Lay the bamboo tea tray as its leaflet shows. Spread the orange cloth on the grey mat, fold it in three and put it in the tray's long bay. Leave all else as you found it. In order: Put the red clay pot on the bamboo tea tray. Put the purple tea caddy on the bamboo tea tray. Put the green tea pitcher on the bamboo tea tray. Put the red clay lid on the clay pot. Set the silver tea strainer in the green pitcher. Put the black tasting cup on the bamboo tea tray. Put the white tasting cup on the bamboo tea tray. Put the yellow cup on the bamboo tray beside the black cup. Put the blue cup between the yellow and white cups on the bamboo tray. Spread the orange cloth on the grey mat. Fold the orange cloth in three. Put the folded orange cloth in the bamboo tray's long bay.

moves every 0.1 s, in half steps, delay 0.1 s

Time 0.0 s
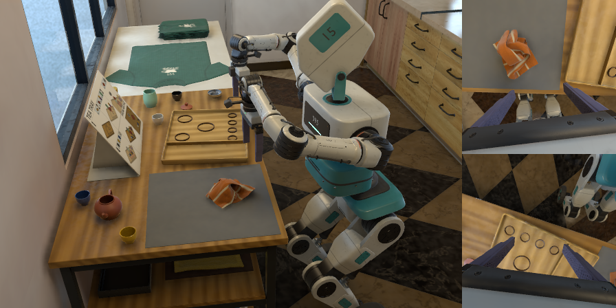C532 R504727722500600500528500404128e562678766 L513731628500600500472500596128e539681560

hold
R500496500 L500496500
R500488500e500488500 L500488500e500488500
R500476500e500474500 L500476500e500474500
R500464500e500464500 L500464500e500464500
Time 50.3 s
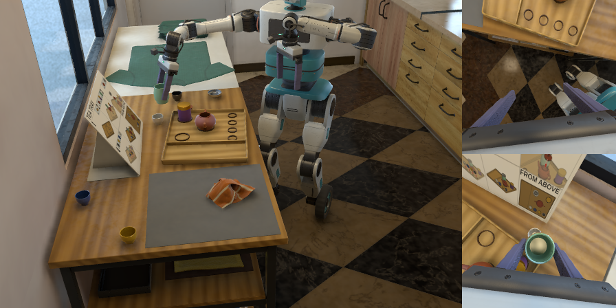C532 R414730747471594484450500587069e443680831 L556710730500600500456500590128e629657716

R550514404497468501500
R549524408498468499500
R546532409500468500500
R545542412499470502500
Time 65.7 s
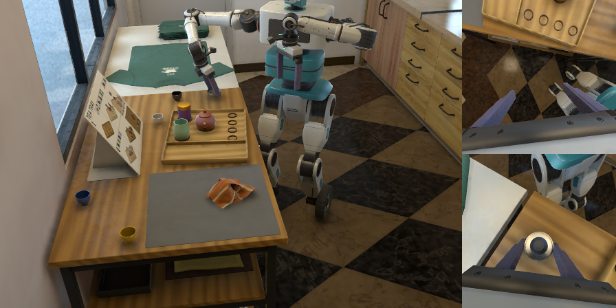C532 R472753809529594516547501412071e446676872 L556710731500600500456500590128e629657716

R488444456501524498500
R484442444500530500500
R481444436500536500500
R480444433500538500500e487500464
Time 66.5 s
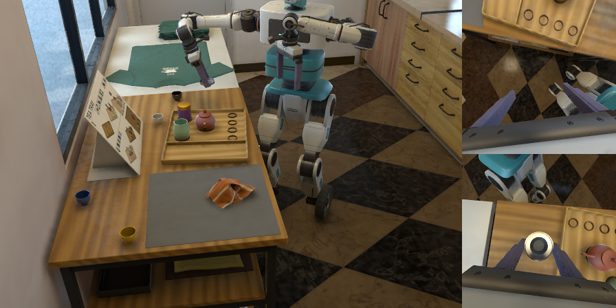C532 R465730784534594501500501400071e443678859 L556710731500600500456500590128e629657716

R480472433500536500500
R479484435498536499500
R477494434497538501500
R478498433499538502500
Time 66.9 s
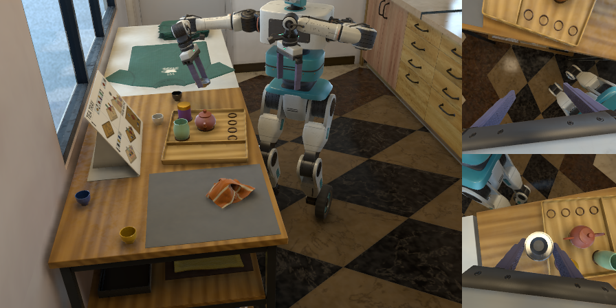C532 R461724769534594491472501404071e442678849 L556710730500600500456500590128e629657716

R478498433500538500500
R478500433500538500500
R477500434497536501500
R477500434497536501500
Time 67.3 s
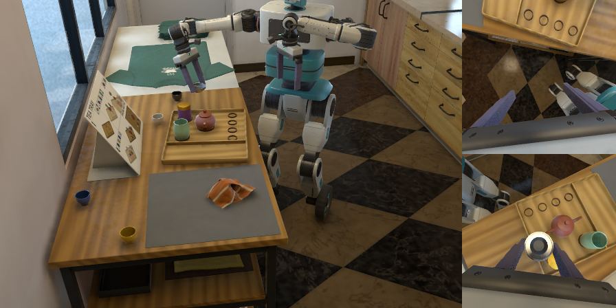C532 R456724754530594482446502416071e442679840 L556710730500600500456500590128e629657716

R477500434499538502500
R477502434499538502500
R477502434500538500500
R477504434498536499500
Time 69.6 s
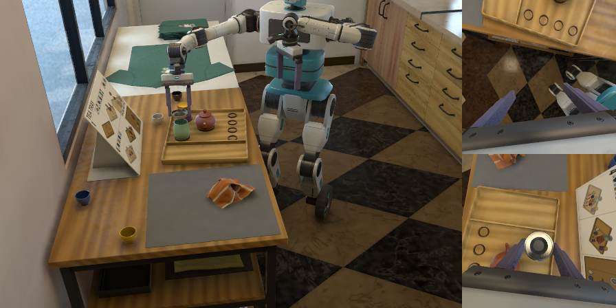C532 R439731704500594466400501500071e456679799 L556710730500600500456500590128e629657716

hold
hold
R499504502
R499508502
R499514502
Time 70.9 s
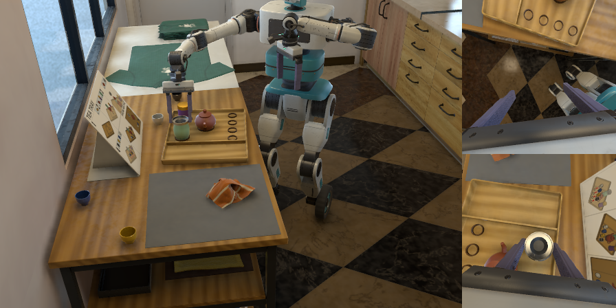C532 R439740704500594466400501500071e455683800 L556710730500600500456500590128e629657716

hold
hold
hold
hold
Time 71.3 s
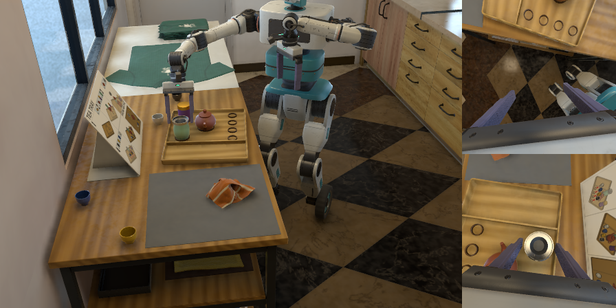C532 R439740704500594466400501500086e455683801 L556710731500600500456500590128e629657716

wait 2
R500492500
R499484502
R499476508
R496470520502500501500
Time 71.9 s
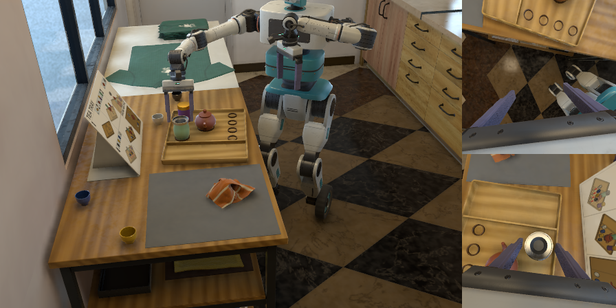C532 R439738705500594466400501500086e455682801 L556710730500600500456500590128e629657716

R495466539506500500500
R494466558511500500500
R491474581513500499500
R488484597515500500500
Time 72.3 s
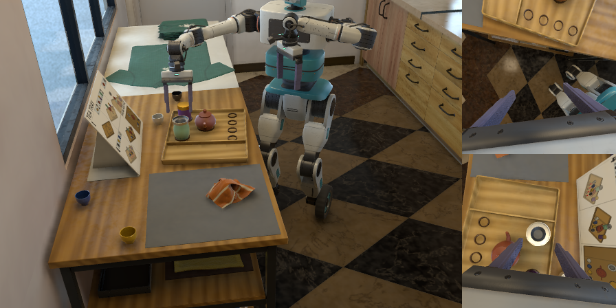C532 R437731715500596471400500501086e451679806 L556710730500600500456500590128e629657716

R486494607516500498500e470490572
R487500611518498499491
R486500613518498499500
R485502615518500499500
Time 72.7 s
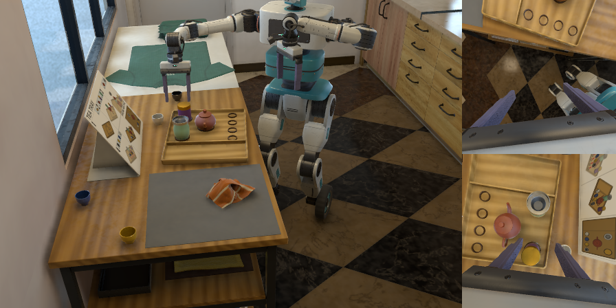C532 R434729738500598482400500500086e445677821 L556710731500600501456500590128e629657716

R485504615520500499500
R485502615520500499500
R486502613520500499500
R486502613518500499500
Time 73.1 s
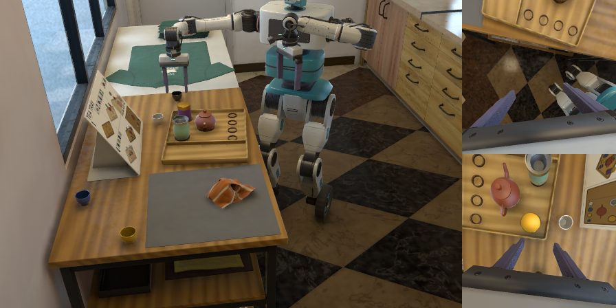C532 R430729763499600495400499500077e442677838 L556710730500600501456500590128e629657716

R486504613518500499500
R485508611518500499500
R486518602518500499500
R488528592516500498500
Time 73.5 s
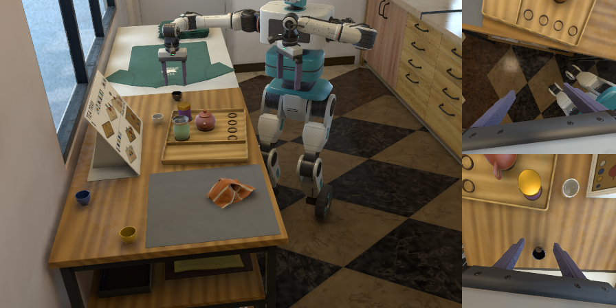C532 R427731788499600507400499500077e442676853 L556710731500600501456500590128e629657716

R490540576513500499500
R494548558511500500500
R496550537
R496544520
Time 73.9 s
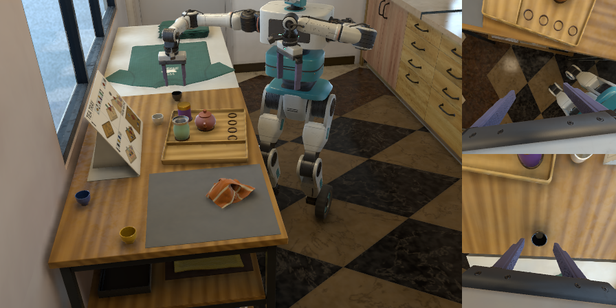C532 R425740803500599516400500500077e444676864 L556710731500600500456500590128e629657716

R499530508502500501500
R499520502
hold
hold
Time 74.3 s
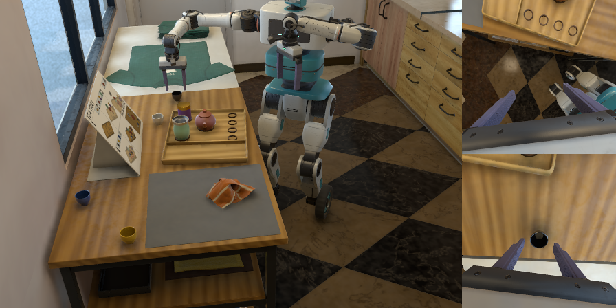C532 R424746805499598517400499500077e444676865 L556710730500600500456500590128e629657716

hold
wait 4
R500510500
R500522500501500498500
R502534501
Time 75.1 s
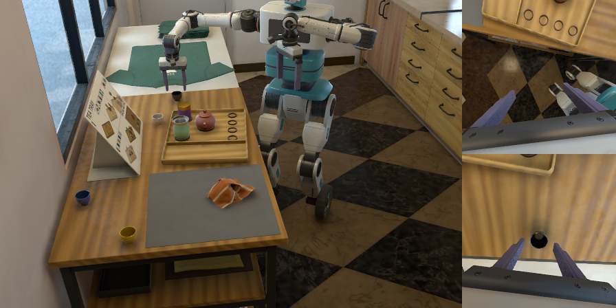C532 R424747804499599517400499500077e444677865 L556710731500600500456500590128e629657716

R503540499500500500471
R502532501500500500500
R502518501
R500508500
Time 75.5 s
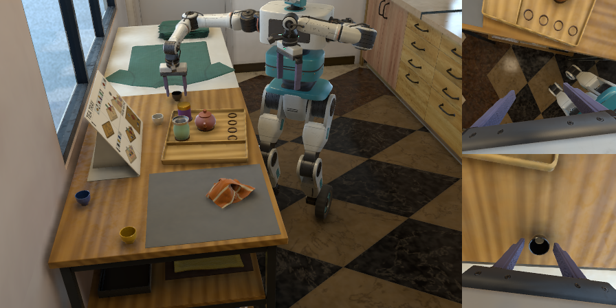C532 R424754805500598518400500500077e444678864 L556710730500600500456500590128e629657716

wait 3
R500502500500500500496
hold
hold
R501494498
R503486497
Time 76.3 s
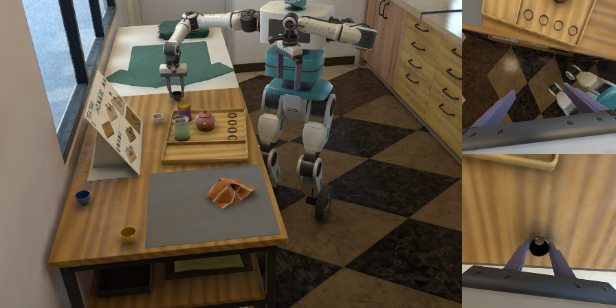C532 R424755805500598518400500500051e444678864 L556710731500600500456500590128e629657716

R512474492
R521464485
R536456471
R549454460
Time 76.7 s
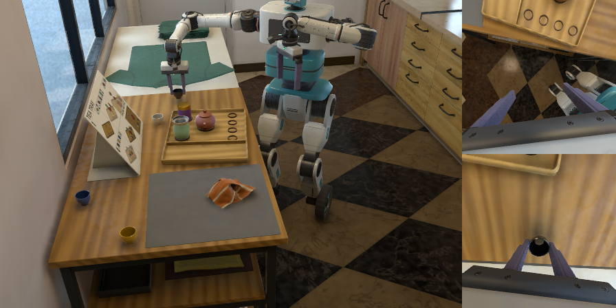C532 R427750803500598517400500500051e444677864 L556710731500600500456500590128e629657716

R565462451e490496461
R576472442
R582484437
R586494434
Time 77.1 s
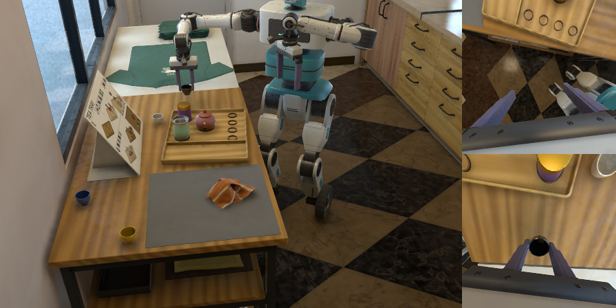C532 R441741792500598518400500500051e442677856 L556710731500600500456500590128e629657716

R586498434
R586500434
R586500434498500499500e505506420
R586500434e510506418
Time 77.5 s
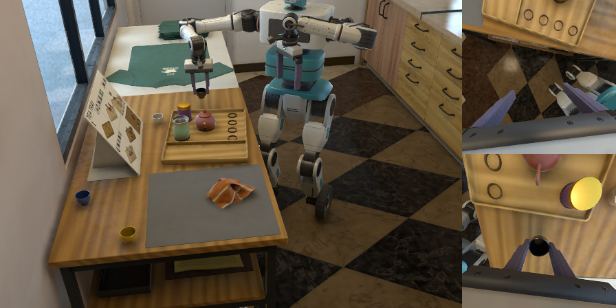C532 R460741778500598518400500500051e442680839 L556710731500600500456500590128e629657716

R586502434e517506412
R583506435
R580512438
R573520443
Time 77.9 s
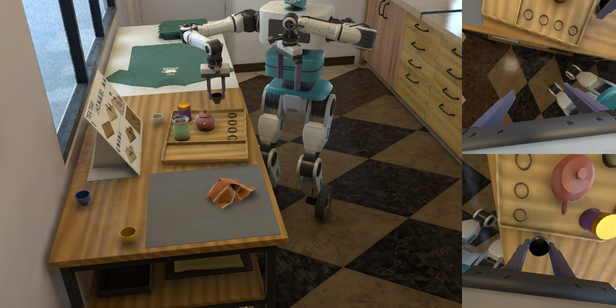C532 R479741764500598518400500500051e446681819 L556710730500600500456500590128e629657716

R560524453
R545522464
R529518477
R515512489
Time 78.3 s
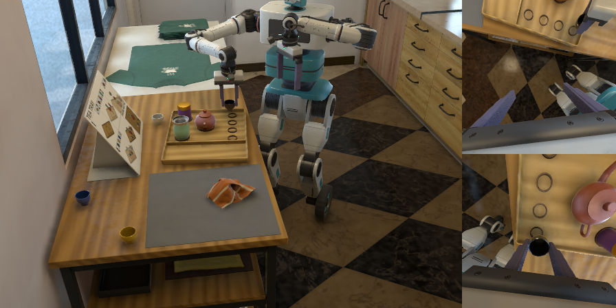C532 R492746754500598518400500500051e453685805 L556710730500600500456500590128e629657716

R506506496
hold
hold
R497502501
R497506501
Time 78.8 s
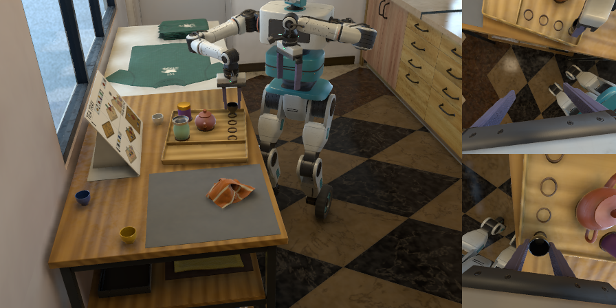C532 R495748752500599517400500500051e454686803 L556710730500600500456500590128e629657716

R500512500
R500516500
R500518500
R498516499
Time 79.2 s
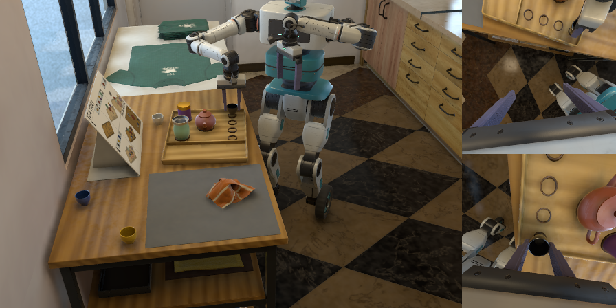C532 R494750752500599517400500500051e454687804 L556710730500600500456500590128e629657716

R500512500
R500508500500500500516
hold
hold
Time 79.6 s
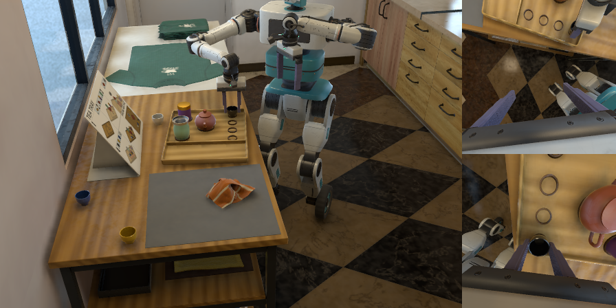C532 R494753752500599517400500500051e454688804 L556710731500600500456500590128e629657716

hold
hold
hold
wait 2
R500492500
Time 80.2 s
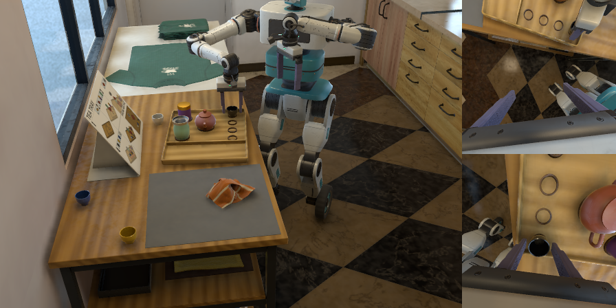C532 R494753752500599517400500500067e454688804 L556710731500600500456500590128e629657716

R500482500
R496468500498500499500
R490456503496502500500
R475444503489504500500
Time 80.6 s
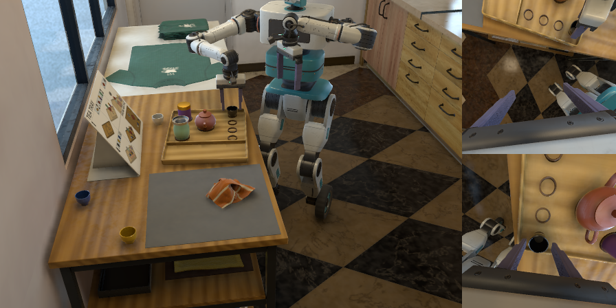C532 R493748752500599516400500500067e453686804 L556710730500600500456500590128e629657716

R457438504482506501500
R437440506473508502500
R420444504470512500510
R409456501473516502500
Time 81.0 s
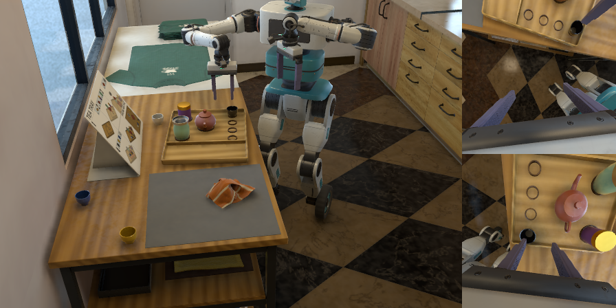C532 R483735753500600499400500506067e447681815 L556710730500600501456500590128e629657716

R402468497479520504500
R397482492486526503500
R394492489493530501500
R391498486497532501500
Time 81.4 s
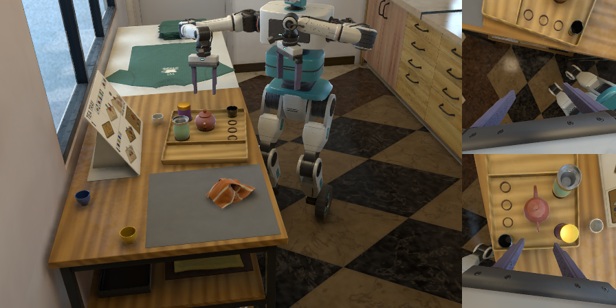C532 R461729752497599485403501523077e442678831 L556710731500600500456500590128e629657716

R391502487499532502500
R391502487499532502500
R391504486499534502500e502490486
R397512483499530502500
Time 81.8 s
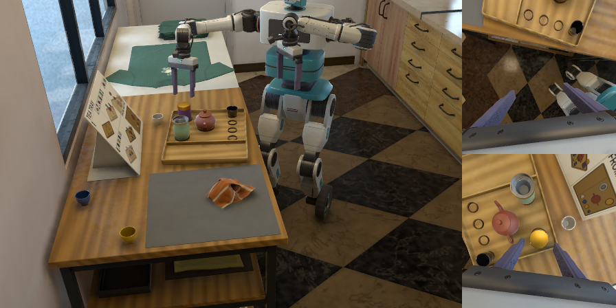C532 R437729748494599486411501546077e442678832 L556710731500600500456500590128e629657716

R403522484498526504500
R412540483498522504500
R423554483499516502500
R441558485499510502500
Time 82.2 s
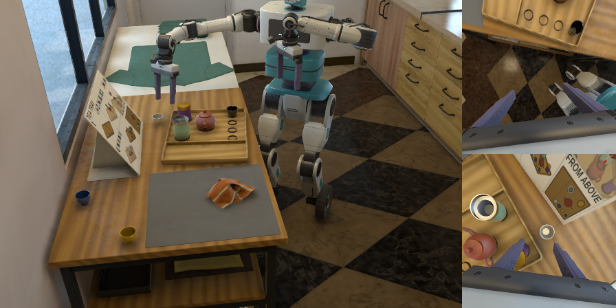C532 R416735745491599487421501562077e444678826 L556710731500600500456500590128e629657716

R460554488498504504500
R476540490498502504500
R488524493
R497512497
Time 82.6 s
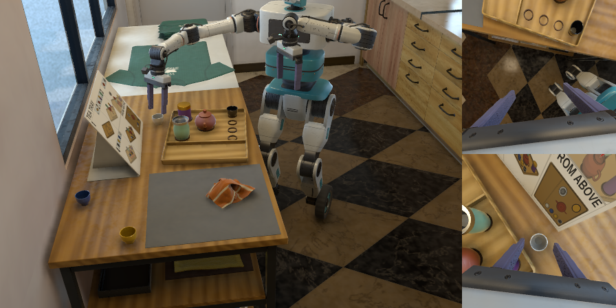C532 R408745743489599487424500565077e445681820 L556710731500600500456500590128e629657716

hold
hold
hold
R500510500
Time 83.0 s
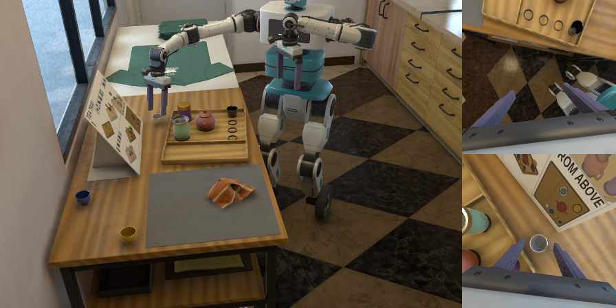C532 R408746742489598487424500565077e446682820 L556710731500600500456500590128e629657716

R500522500
R501534498
R499540497500500500471
R499530497
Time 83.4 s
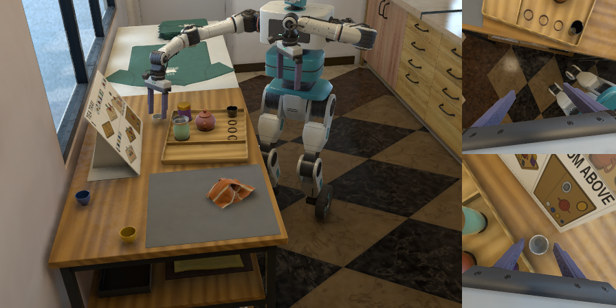C532 R408752742489598487424500565077e446684820 L556710731500600500456500590128e629657716

R500518500
R500508500
hold
hold
R500504500500498500496
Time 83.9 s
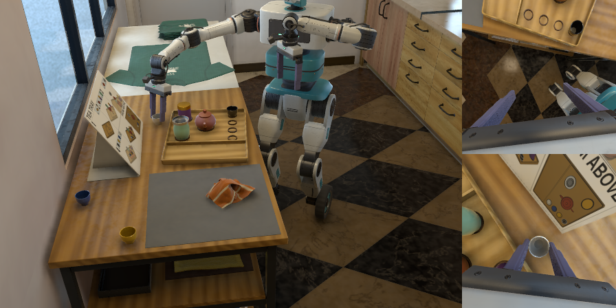C532 R408755742489598486424500565051e446685819 L556710731500600500456500590128e629657716

hold
R502504501500500500500
hold
hold
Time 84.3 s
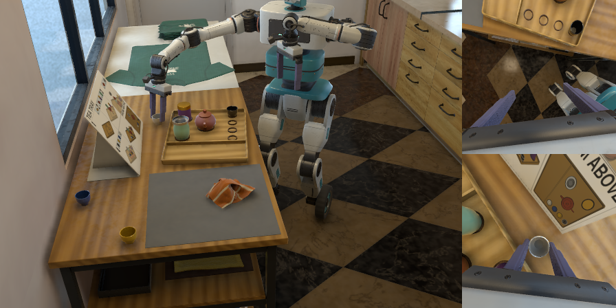C532 R408755742489598486423500564051e446685820 L556710731500600500456500590128e629657716

R500496500
R503486499
R509468493500498500500
R521452487500496500500
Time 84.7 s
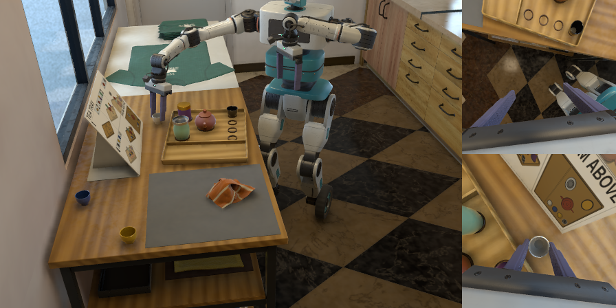C532 R408753742489598486423500564051e446685820 L556710730500600500456500590128e629657716

R538440477500494500500
R552432467501490498500
R561428462503488499500
R569430459503488499500
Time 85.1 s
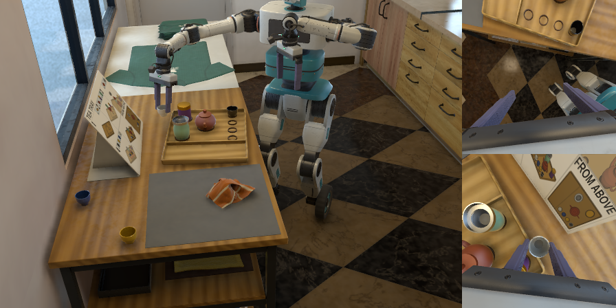C532 R417739736490598486419500559051e446681818 L556710731500600500456500590128e629657716

R573436454501486498500
R576444451501486498500
R581454449500484500500
R584464448500482500500
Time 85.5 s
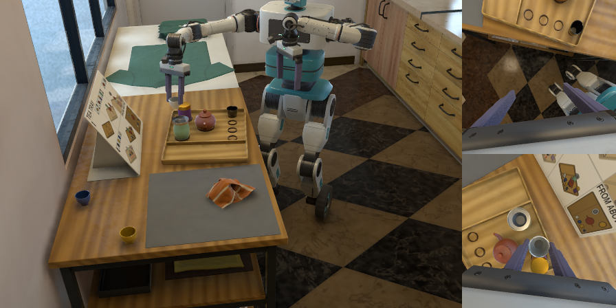C532 R434726726492599486414500551051e449675810 L556710731500600500456500590128e629657716

R587474445500482500500
R588482443500482500500
R590490444500482500500
R589500448501482498500
